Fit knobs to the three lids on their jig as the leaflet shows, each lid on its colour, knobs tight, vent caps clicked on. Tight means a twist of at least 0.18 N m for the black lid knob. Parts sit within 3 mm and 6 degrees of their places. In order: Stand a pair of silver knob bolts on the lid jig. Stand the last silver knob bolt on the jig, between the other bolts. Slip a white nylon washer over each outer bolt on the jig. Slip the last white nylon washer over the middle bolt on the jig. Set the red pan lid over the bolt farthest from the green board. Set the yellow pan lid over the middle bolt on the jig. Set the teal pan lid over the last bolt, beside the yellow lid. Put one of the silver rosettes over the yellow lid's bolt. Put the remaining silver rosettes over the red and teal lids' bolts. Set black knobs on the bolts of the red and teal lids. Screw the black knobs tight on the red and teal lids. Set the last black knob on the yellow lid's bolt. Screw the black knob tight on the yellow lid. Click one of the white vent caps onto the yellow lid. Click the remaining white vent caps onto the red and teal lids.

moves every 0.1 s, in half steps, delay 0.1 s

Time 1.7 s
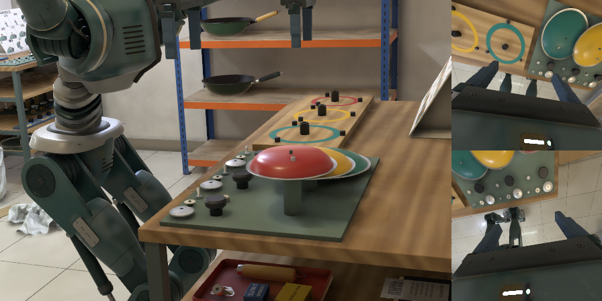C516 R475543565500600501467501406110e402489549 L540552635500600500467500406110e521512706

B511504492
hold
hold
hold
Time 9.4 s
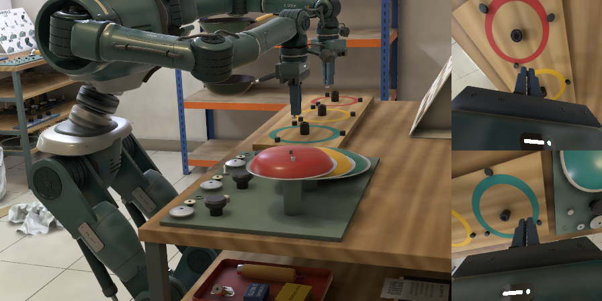C516 R535595654499600499465499406004e487549598 L569596745499600499558500418004e502534777

R533506548 L537506560502486499500
R522508531 L524510537502490499500
R512510517 L514510519
L506506507499498498500
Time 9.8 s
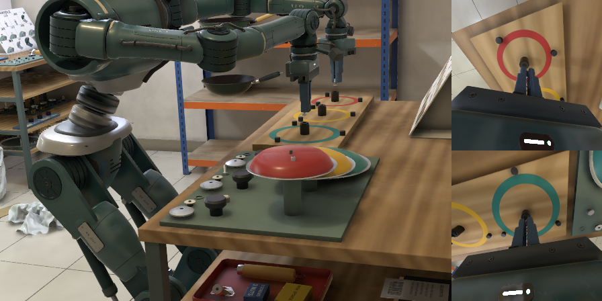C516 R540596662500600500465500406004e489548608 L574598754500600500564500423004e503534776

hold
hold
R500502500
hold
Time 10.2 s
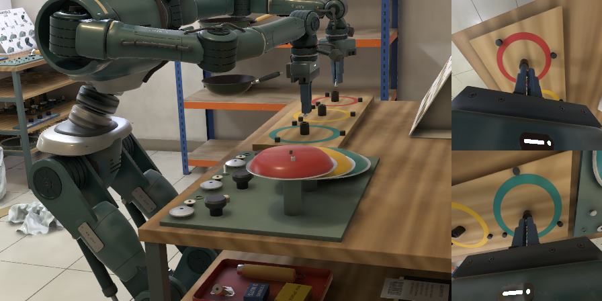C516 R541597662500600500465500406004e489548608 L575598755500600500564500423004e503535776

R500500500
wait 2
R500502500 L499504502
R498506501 L497506503
R498510501 L495512504
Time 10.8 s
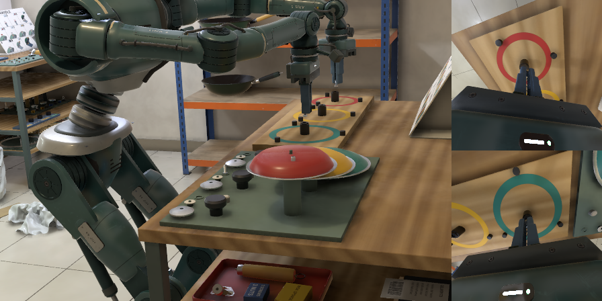C516 R540597662500600500465500406004e489548608 L574598755500600500564500423004e503535777

R498512499 L495514504
R498512499 L497514503
R500510500 L498510501
R500510500 L500510500
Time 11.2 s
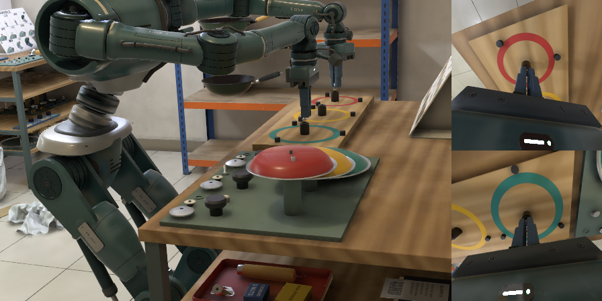C516 R540600662500600500465500406004e488549608 L574601755500600500564500423004e502535777

R500512500 L500512500
R500512500 L500512500
R500508500 L500508500
R500504500
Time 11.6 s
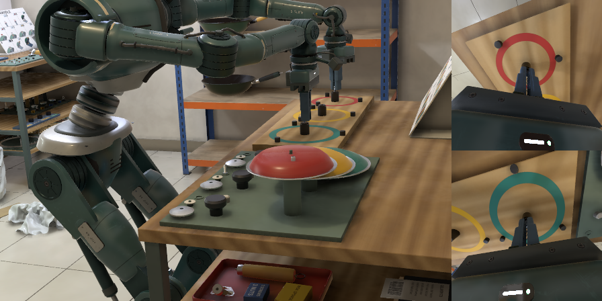C516 R540602662500600500465500406004e488550608 L574603755500600500564500423004e503536777

hold
hold
R500500500
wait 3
R500502500500500500516 L500504500500500500516
hold
L500502500
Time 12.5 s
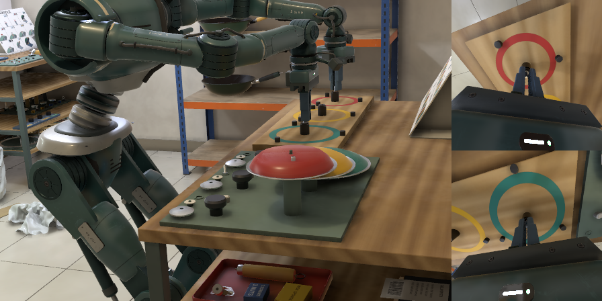C516 R540602662500600500465500406014e488551608 L573604755500600500564500423018e503536777

hold
hold
hold
R500498500 L500494500
R500488500 L500482500
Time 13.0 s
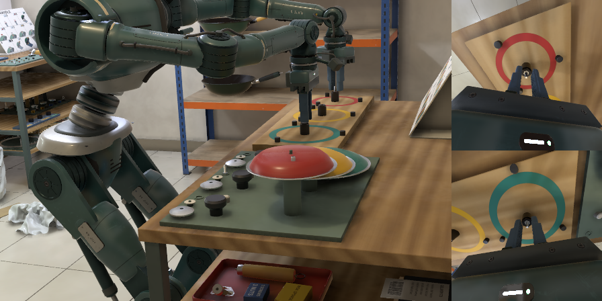C516 R540602662500600500465500406020e488550608 L574603755500600500564500423020e503536777

R496476495 L493472492500502500500
R489466484 L483468472501506502500
R479466466 L471470444501510502500
R466474443 L458482417500516500500
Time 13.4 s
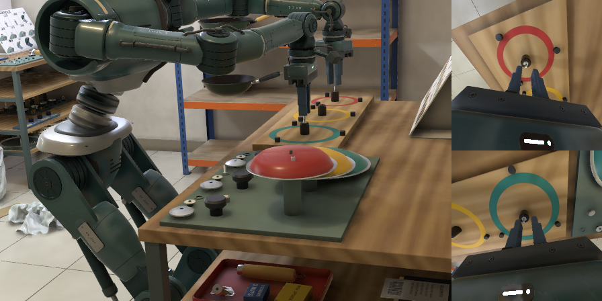C516 R538596659500600500465500406020e488548602 L570597749500600500561500421020e502535778

R455482426501500502510 L447494399500520500506
R448488417 L441500388500520500500
R447494416 L440504384500522500500
R447496416 L441504386500522500500e526494475
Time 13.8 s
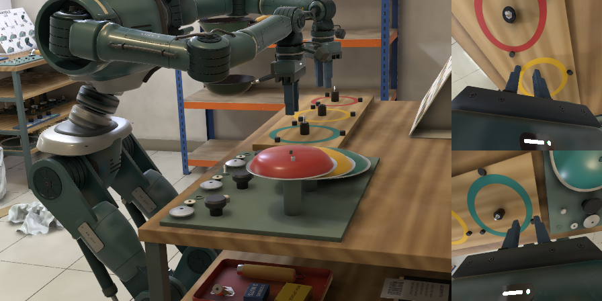C516 R527593642500600500465500406030e483549582 L558596726501600500548500412026e503535776

R447496416e456490409 L438504385501522502500e535490464
R447496416e451486412 L440504384501522502500e539492457
R447496416 L441504386498520501500
R447494416 L441504386498520501500
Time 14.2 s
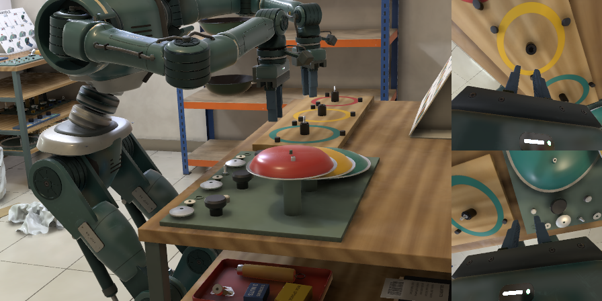C516 R516592624501600500465500406030e472548563 L545597701500600500534500406026e512533768

R447494414 L440504384498522501500
R447496416 L441504386500522500500
R447496416 L441504388500522500500e548492408
R447494416 L441504388498522501500
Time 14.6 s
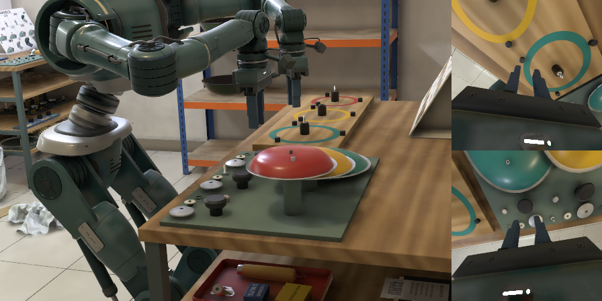C516 R505590605500600500465500406030e457548548 L532598677500600500518500402026e522533750

R449494413 L440502384498522501500
R449494415 L441502386500522500500
R447496416 L440504384500522500500
R447496414 L440504384500522500500
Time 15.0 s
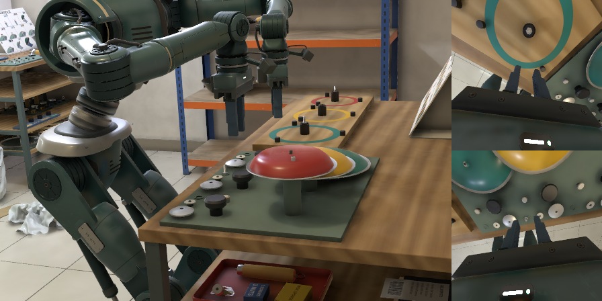C516 R493589587501600500465500406030e437546538 L520599652500600500502500400026e529533725

R447494414 L441504386498522501500
R447494416e404476481 L441504386498522501500
R447496416500502500500 L441504386498520501500
R447496414 L440504384500520500500
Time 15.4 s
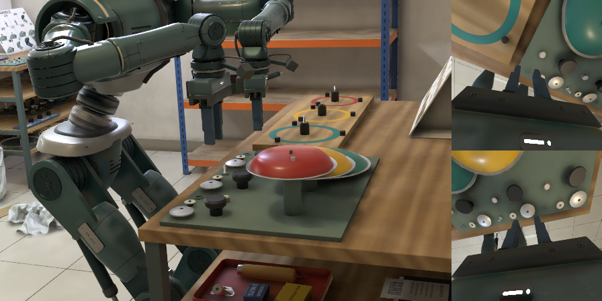C516 R482588569501600500465500406030e416542534 L507599627500600500486500401026e527535699

R448498417 L441506388500522500500
R454500422 L446508395498520501500
R458502431 L453510408498518501500
R464506444 L463512426498514501500
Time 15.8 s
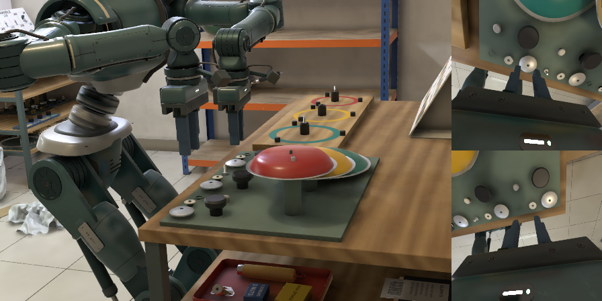C516 R472588552501600500465501407030e398538535 L494601605500600501471501404026e516537675

R473508460 L476512447498510499500
R486510475 L488514468498506499500
R494508487 L493512483
L498506494
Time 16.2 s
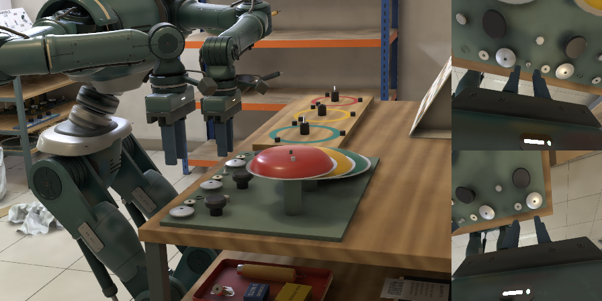C516 R468590546501600500465501406030e393537536 L490604597500600500466500406026e511539668

R500502500
hold
hold
hold
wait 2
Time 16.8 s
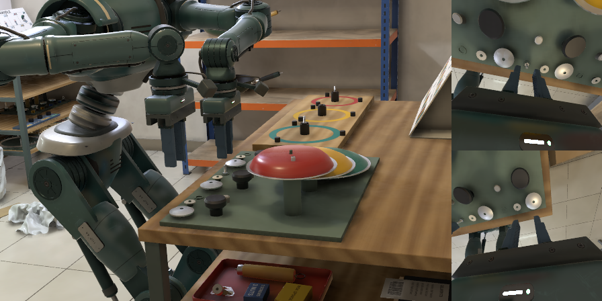C516 R468590546501600500464500407030e393537536 L491604597500600500466500406026e511539668

L502506499
L503514497
L503526497
L501530498
L501528498
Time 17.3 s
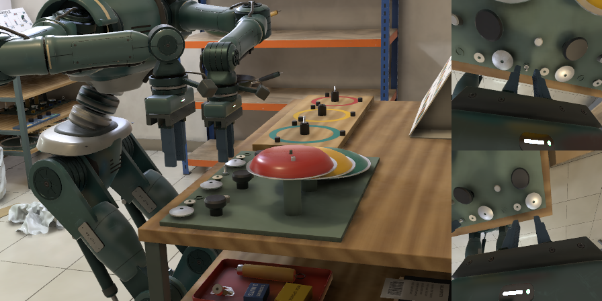C516 R468590546501600500464500407030e393537536 L491608596500600500466500406026e510542668

L502524499
L500514500
L500506500
hold
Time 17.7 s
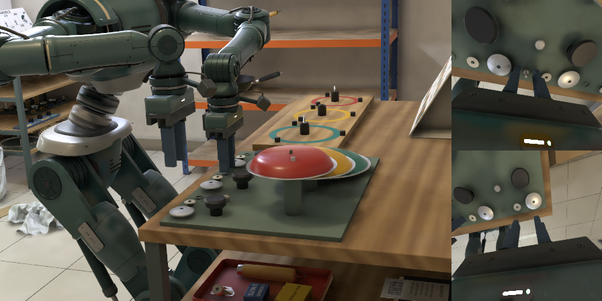C516 R468590546501600500464500407030e393537536 L491612596500600500466500406026e510543667

hold
L500500500500500500474
hold
hold
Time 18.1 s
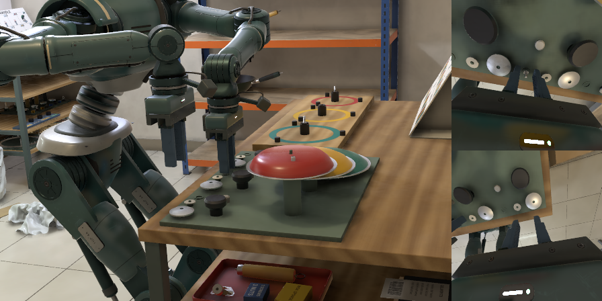C516 R468590546501600500464500407030e393537536 L491612596500600500466500406019e510544667

hold
hold
hold
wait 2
L501488504
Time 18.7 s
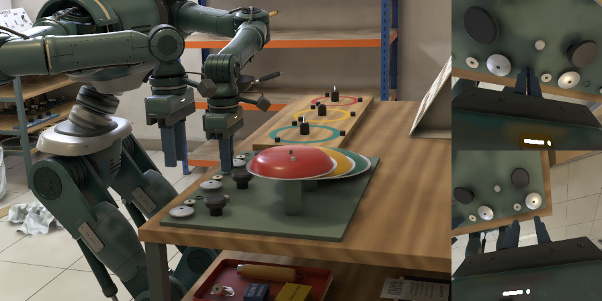C516 R468590546501600500464500407030e393537536 L491612596500600500466500406004e510544667

L505476509
L516464525
L526460544
L540464570
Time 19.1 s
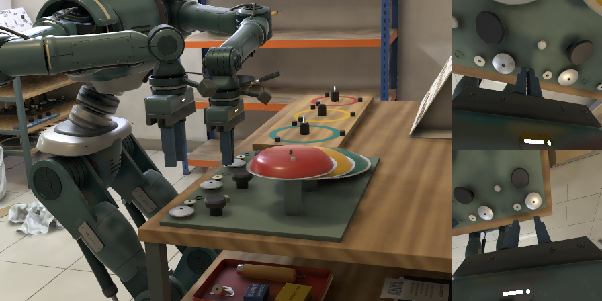C516 R468590546501600500464500407030e393537536 L494606600500600500466500406004e514539673

L552470589
L560478601
L563484604
L564490608
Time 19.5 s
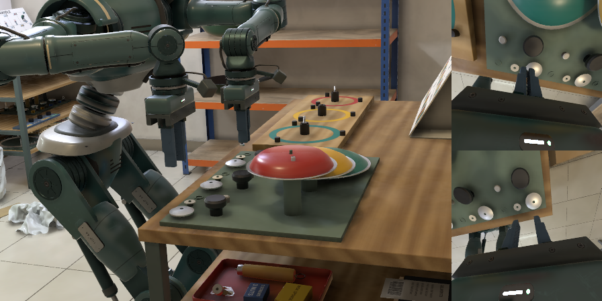C516 R468590546501600500464501407030e393537536 L505600619500600499466499406004e525535694

L564494608
L564494608
L564494608
L564494610e497486616
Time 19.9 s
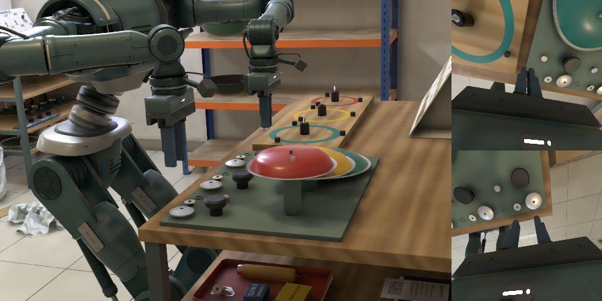C516 R468590546501600500464501407030e393537536 L518599642500600499466499406004e529534719

L564494608
L564494608
L564494608
L561494607
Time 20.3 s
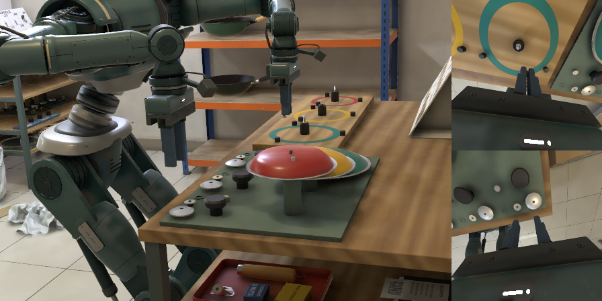C516 R468590546501600500464501407030e393537536 L532597665500600500466499406004e525533742

L563494606
L563494604
L563494604
L559498599e465498557
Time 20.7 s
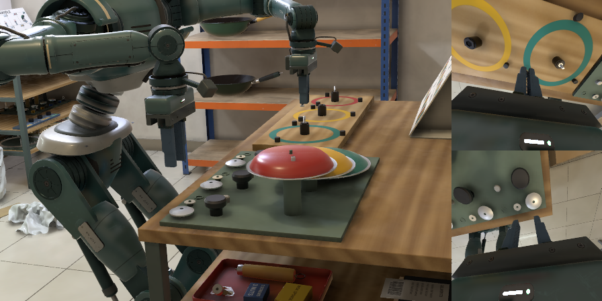C516 R468590546501600500464500407030e393537536 L546596688500600500466500406004e517533759

Re502502499 L554502590e470496545
L546506576
L534506559
L521506535
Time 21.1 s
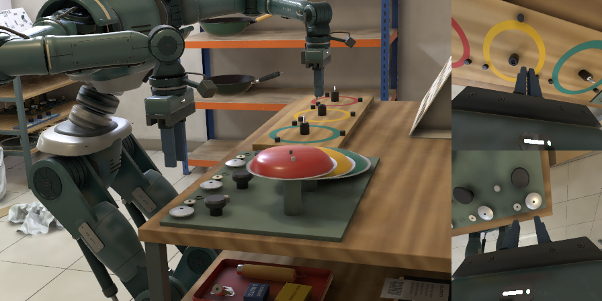C516 R468590546501600500464500407030e393537536 L556597706499600500466500406004e512533767

L512510519
hold
hold
L500500500
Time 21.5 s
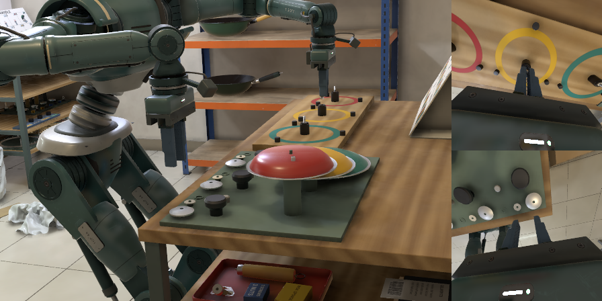C516 R468590546501600500464500407030e393537536 L559598710500600500466500406004e512534767

hold
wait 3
L500506500
L500512500
L500516500
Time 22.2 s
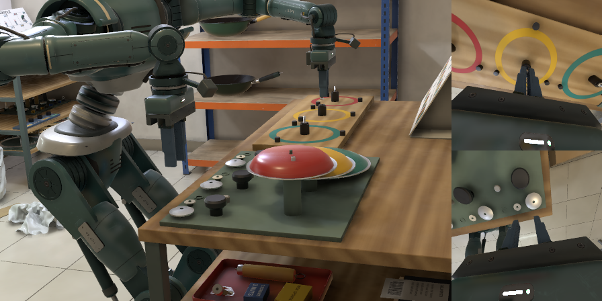C516 R468590546501600500464500407030e393537536 L559599710500600500466500406004e512534767

L500516500
L498516501
L500514500
L500510500
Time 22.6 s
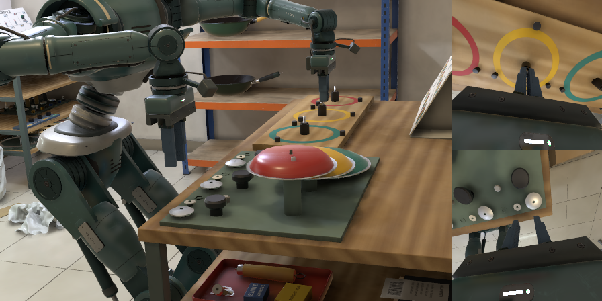C516 R468590546501600500464500407030e393537536 L559602710500600500466500406004e512535767

L500508500
hold
hold
R500500500 L500500500
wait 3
L500500500500500500516
